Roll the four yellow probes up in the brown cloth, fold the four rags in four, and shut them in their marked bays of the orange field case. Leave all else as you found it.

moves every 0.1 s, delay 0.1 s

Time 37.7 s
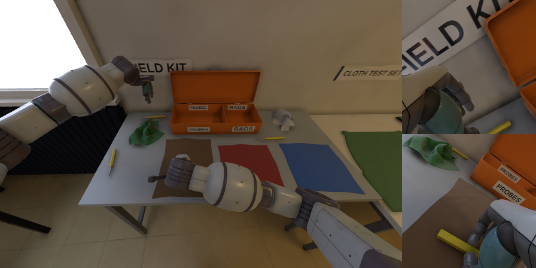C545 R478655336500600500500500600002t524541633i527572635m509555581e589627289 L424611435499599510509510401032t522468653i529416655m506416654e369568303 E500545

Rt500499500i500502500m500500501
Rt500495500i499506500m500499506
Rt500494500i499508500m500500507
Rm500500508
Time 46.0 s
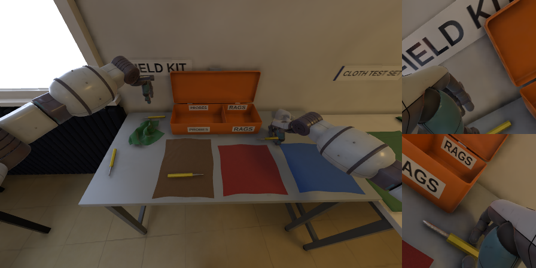C545 R605656395500600500493500600013t524534634i526582635m509554593e649591262 L424611436499599510509510401032t522468653i529416655m506416654e369568303 E500545

hold
Ri499502501
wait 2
Rt500503500i500498501
Rt500505499i500495500
Rt500505500i501495500
Ri501495500
R500501500i501495500
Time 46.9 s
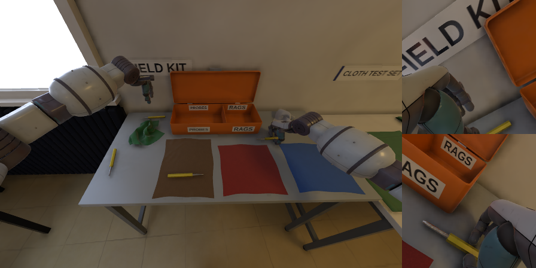C545 R605656395500600500493500600007t524538633i526578635m509554593e649591262 L424611436499599510509510401032t522468653i529416655m506416654e369568303 E500545

Ri500495500
Rt500503499i500495500
R500501500t500500499i500500499
Rt500502498i500499499m500500497
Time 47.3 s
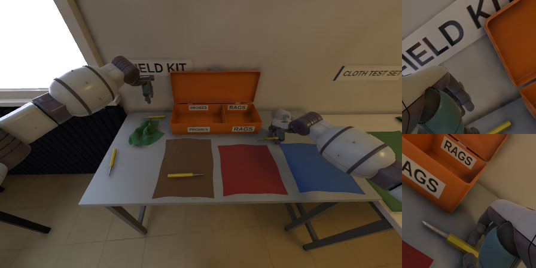C545 R605656395500600500493500600003t524540634i527573635m509554593e649591262 L424611436499599510509510401032t522468653i529416655m506416654e369568303 E500545

Rm500499496
Rt500503499i500497499m500500496
R500501500m500500496
Rm500500496
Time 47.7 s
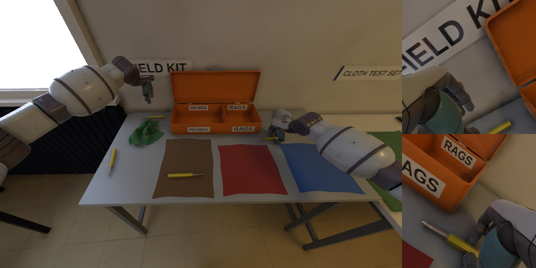C545 R605656395500600500493500600002t524540633i527573635m509554589e649591262 L424611436499599510509510401032t522468653i529416655m506416654e369568303 E500545

Rt501503499m500500496
Rm500500496
Rm500500496
hold
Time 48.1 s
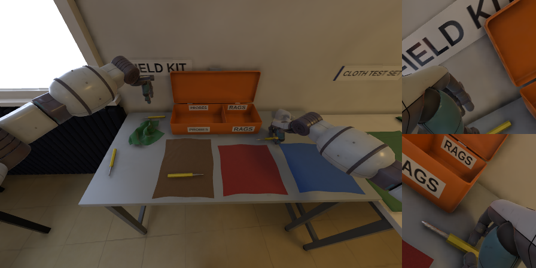C545 R605657395500600500493500600002t524540633i527572634m509554584e649592262 L424611436499599510509510401032t522468653i529416655m506416654e369568303 E500545

Rm500501498
hold
R500499500
R500496500
R500492500
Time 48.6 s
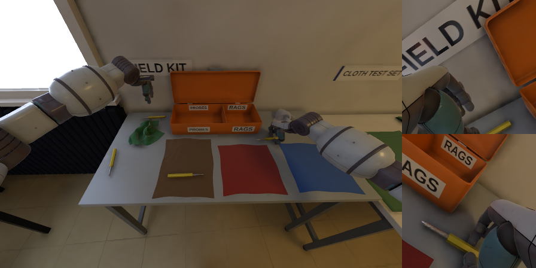C545 R605656395500600500493500600003t524540633i527572635m509555581e649591262 L424611436499599510509510401032t522468653i529416655m506416654e369568303 E500545

R500490501i500497499
R500490501
R500490500
R500490500
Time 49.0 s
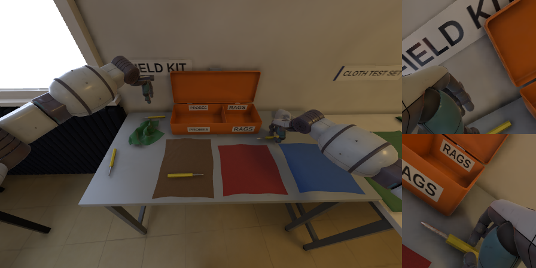C545 R605653395500600500493500600002t524541633i527572635m509555581e650590262 L424611436499599510509510401032t522468653i529416655m506416654e369568303 E500545

R500491500
R500491500
R500491500
R500492500t500503499i500497499
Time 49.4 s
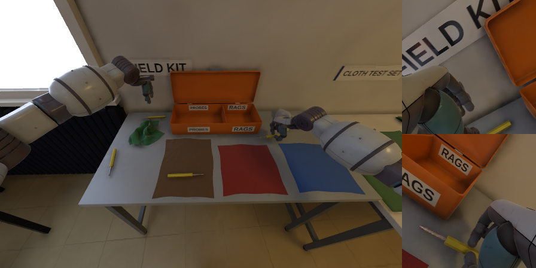C545 R605649395500600500493500600001t525541632i527571634m509555581e650589262 L424611435499599510509510401032t522468653i529416655m506416654e369568303 E500545

hold
R501498500
hold
hold
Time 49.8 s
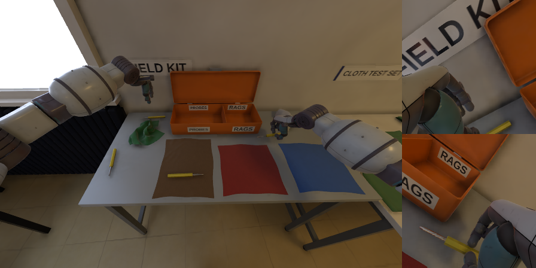C545 R605647395500600500493500600001t525541633i527571635m509555581e651588262 L424611436499599510509510401032t522468653i529416655m506416654e369568303 E500545

R499499497500500501500
R497498494500500502500
R496496489500500502500
R494495485500500503500
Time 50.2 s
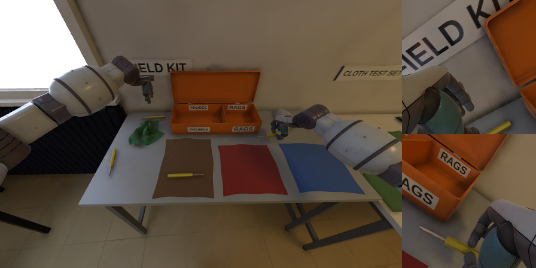C545 R605646394499600500493500600001t524541633i527571635m509555581e652588261 L424611435499599510509510401032t522468653i529416655m506416654e369568303 E500545

R492494481499501504500
R490493479499501504500
R486494480500500503500
R482496483500500503500
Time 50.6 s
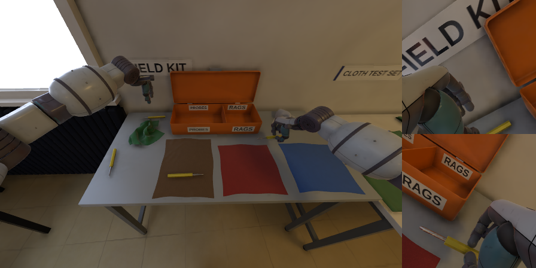C545 R601644387495600500494500600001t524541633i527571635m509555581e655586256 L424611436499599510509510401032t522468653i529416655m506416654e369568303 E500545

R478497486
R476499489
R476499490e498502502
R476500490499500501500e498503502
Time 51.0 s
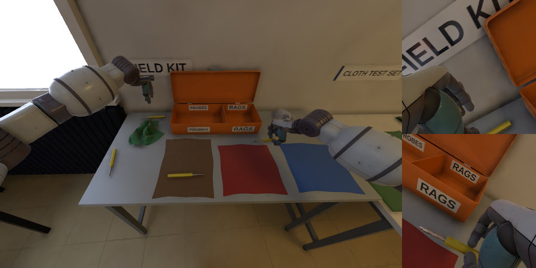C545 R592643380492600500494500600001t524541633i527571635m509555581e655586254 L424611436499599510509510401032t522468653i529416655m506416654e369568303 E500545

R476500490e497504502
R475501489e496507502
R476499490500501501500e496506503
R476500490
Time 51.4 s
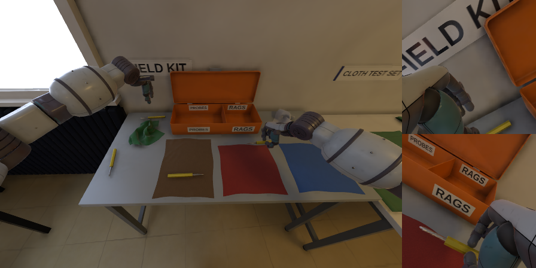C545 R583643377491600499495500600001t524541633i527571635m509555581e654588254 L424611436499599510509510401032t522468653i529416655m506416654e369568303 E500545

R475500490
R475499490
R476500490
R476500490
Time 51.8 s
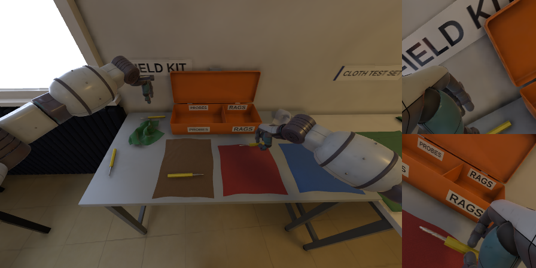C545 R573643373491600500496500600001t524541633i527571635m509555581e652591256 L424611436499599510509510401032t522468653i529416655m506416654e369568303 E500545

R476500490500500501500
R475500490
R476500490
R475499490499501501500
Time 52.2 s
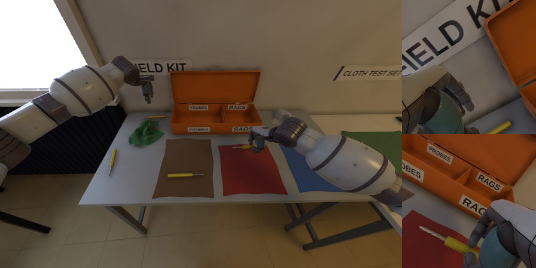C545 R563643369490599500496500600001t524541633i527571635m509555581e650595257 L424611436499599510509510401032t522468653i529416655m506416654e369568303 E500545

R476499490e492508507
R476500490e492507507
R476500489e491509507
R475500490e490511507
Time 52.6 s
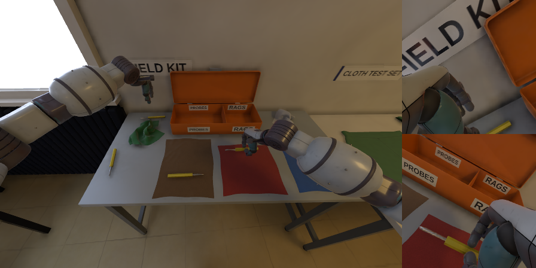C545 R552643364489599500497500600001t524541633i527571635m509555581e645600261 L424611436499599510509510401032t522468653i529416655m506416654e369568303 E500545

R476500490500500500500e490511507
R475499490
R476500489500500501500
R475500490
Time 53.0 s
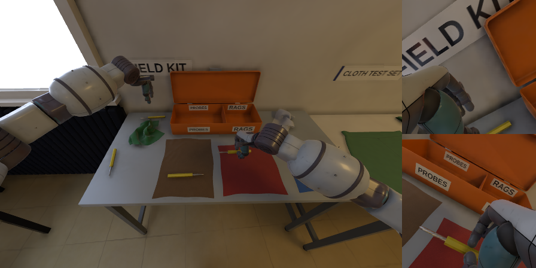C545 R544642360489599500497500600001t524541633i527571635m509555581e642603263 L424611436499599510509510401032t522468653i529416655m506416654e369568303 E500545

R476500490
R476499490500501500500
R476499490
R476500490e486510509
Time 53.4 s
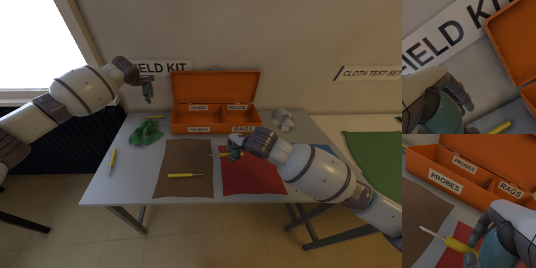C545 R534642356488599500498500600001t524541633i527571635m509555581e637608265 L424611436499599510509510401032t522468653i529416655m506416654e369568303 E500545

R476500490500500501500e486509509
R475499490e485510509
R476500489
R476500490
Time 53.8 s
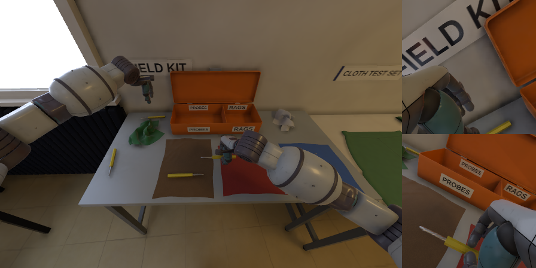C545 R524642352487599500498500600001t524541633i527571635m509555581e631613269 L424611435499599510509510401032t522468653i529416655m506416654e369568303 E500545

R476500490499501500500
R475500490
R475500490
R476500490500500501500
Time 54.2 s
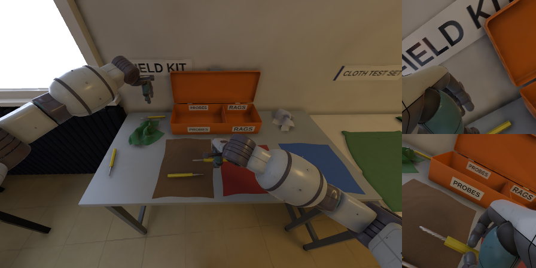C545 R513642347487599500499500600001t524541633i527571635m509555581e621619273 L424611435499599510509510401032t522468653i529416655m506416654e369568303 E500545

R476500490e483509507
R476501491e481508508
R475502493e479509509
R474504494e478510508
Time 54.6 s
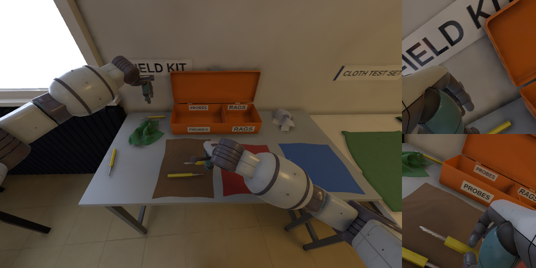C545 R503642344486599500499500600001t524541633i527571635m509555581e613623276 L424611436499599510509510401032t522468653i529416655m506416654e369568303 E500545

R474505495e478510508
R475504496e477510508
R476507495e478510506
R478510496e481509504
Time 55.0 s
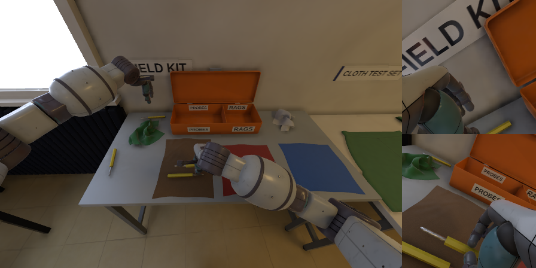C545 R493644342486599500499500600001t524541632i527571635m509555581e606626278 L424611436499599510509510401032t522468653i529416655m506416654e369568303 E500545

R484513497e487507500
R490515498e493506497
R497513500
R499509500
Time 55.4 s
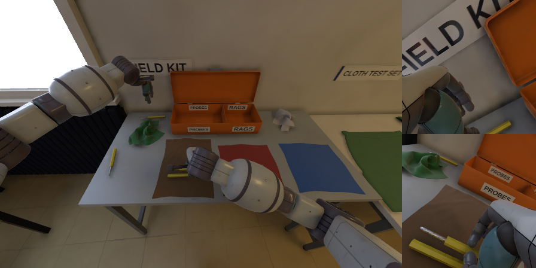C545 R487649340486599500499500600001t524542632i527571635m509555581e601629279 L424611435499599510509510401032t522468653i529416655m506416654e369568303 E500545

hold
R500502499
hold
hold
